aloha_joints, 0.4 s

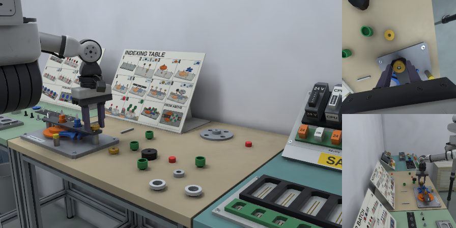R joints -92 108 96 123 79 75 -112, 586 209 73, 0 1 -100, -99 11 0, 38. Torso joints 595. Base. Camera -24 -594 368, 75 61 -26, 63 -78 -2
[-1.611, 1.878, 1.678, 2.155, 1.373, 1.315, -1.960, 0.35, 0.595, 0.000, 0.000, 0.000]

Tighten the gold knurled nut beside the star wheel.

[-1.599, 1.940, 1.715, 2.153, 1.335, 1.261, -2.843, 0.19, 0.595, 0.000, 0.000, 0.000]
